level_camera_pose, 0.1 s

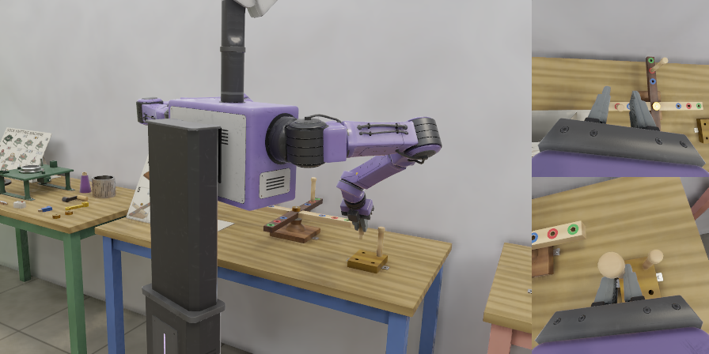R 333 511 1574, 29 81 51, 87 0 -50, 16. L -9 310 1937, 36 82 45, 78 0 -62, 36. Base. Camera 636, 1 22 98, 100 -3 0
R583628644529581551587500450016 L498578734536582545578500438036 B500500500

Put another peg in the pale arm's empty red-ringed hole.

R577623659529581551587500451000
